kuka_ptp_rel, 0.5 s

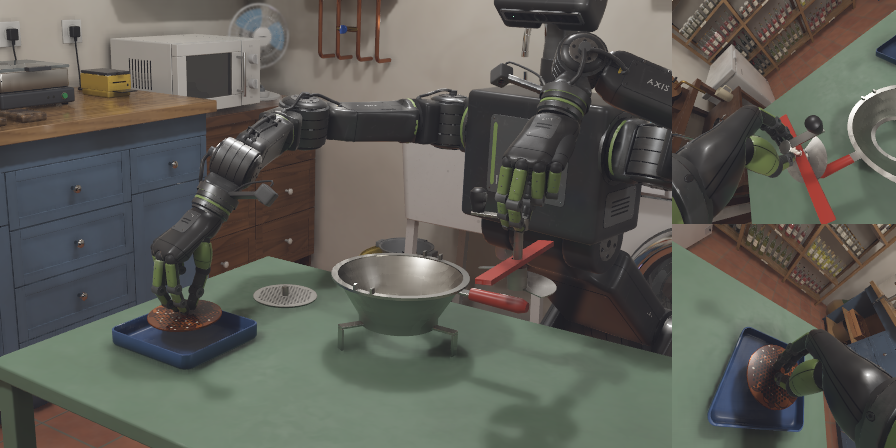R joints 94 23 -99 55 73 -56 42, 707 -177 61, 0 0 -100, 100 -5 0, 3, tips 15 38 124, 24 55 125, 6 57 125, -10 42 57, -22 42 51. L joints 108 56 -78 116 77 -95 68, 465 229 234, 1 -3 -100, -99 -17 0, 15, tips 15 -31 124, 24 -61 126, 6 -62 126, -10 -43 56, -22 -42 51. Torso joints 284. Base. Camera 1407 837 531, -68 -68 -27, -71 70 2

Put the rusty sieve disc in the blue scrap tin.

R: PTP_REL {A1 -1.95, A2 1.01, A3 -3.21, A4 3.47, A5 -4.53, A6 5.30, A7 6.55}
R: GRIP(0.0)
L: PTP_REL {A1 -0.05, A2 0.02, A3 -0.02, A4 0.02, A5 -0.04, A6 0.04, A7 0.01}
L: GRIP(0.4)
